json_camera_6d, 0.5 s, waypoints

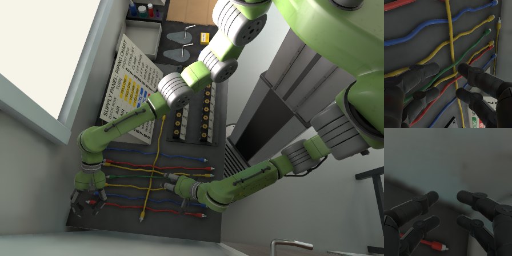R -355 278 793, -18 95 25, -88 -4 -48, 22, tips 18 -19 147, 18 19 146, -18 19 147, -18 -19 147. L -93 214 896, -70 2 71, -61 -54 -58, 21, tips 18 19 147, 18 -18 147, -18 -18 147, -18 19 147. Base. Camera 1776, 3 -39 -92
{"right": {"position": [-0.355, 0.278, 0.793], "rotation": [0.448, 0.301, -0.842, -0.877, -0.037, -0.480], "gripper": 0.022, "thumb": [0.018, -0.019, 0.147], "index": [0.018, 0.019, 0.146], "middle": [-0.018, 0.019, 0.147], "ring": [-0.018, -0.019, 0.147]}, "left": {"position": [-0.093, 0.214, 0.896], "rotation": [-0.374, 0.841, -0.391, -0.607, -0.541, -0.582], "gripper": 0.021, "thumb": [0.018, 0.019, 0.147], "index": [0.018, -0.018, 0.147], "middle": [-0.018, -0.018, 0.147], "ring": [-0.018, 0.019, 0.147]}, "base": [0.000, 0.000, 0.000]}

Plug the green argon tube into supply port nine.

{"right": {"position": [-0.338, 0.285, 0.859], "rotation": [0.680, 0.435, -0.591, -0.730, 0.330, -0.598], "gripper": 0.022, "thumb": [0.018, -0.019, 0.147], "index": [0.018, 0.019, 0.147], "middle": [-0.018, 0.019, 0.147], "ring": [-0.018, -0.019, 0.147]}, "left": {"position": [-0.060, 0.223, 0.904], "rotation": [-0.709, 0.450, -0.543, -0.482, -0.871, -0.092], "gripper": 0.022, "thumb": [0.018, 0.019, 0.147], "index": [0.018, -0.019, 0.147], "middle": [-0.018, -0.019, 0.147], "ring": [-0.018, 0.019, 0.147]}, "base": [0.000, 0.000, 0.000]}
